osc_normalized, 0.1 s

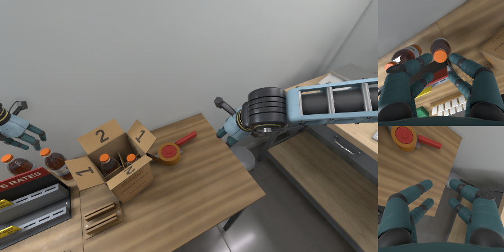R 481 -128 345, 51 8 -85, 70 -62 36, 26, tips 18 -21 131, 19 21 131, -19 21 131, -19 -21 131. L 491 556 261, 11 0 -99, -6 -100 -1, 26, tips 19 21 131, 19 -21 131, -19 -21 131, -19 21 131. Base. Head 0 48. Camera 133 2 750, 67 0 -74, 0 -100 0

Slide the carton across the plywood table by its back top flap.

[-0.018, 0.094, -0.032, -0.060, -0.006, 0.096, 0.55, 0.000, 0.000, 0.000, 0.000, 0.000, 0.000, 0.000, 0.000, 0.000, 0.000, 0.000, 0.000, 0.000, 0.000, 0.000, 0.000, 0.000, 0.000, 0.54, 0.000, 0.000, 0.000, 0.000, 0.000, 0.000, 0.000, 0.000, 0.000, 0.000, 0.000, 0.000, 0.000, 0.000, 0.000, 0.000, 0.000]
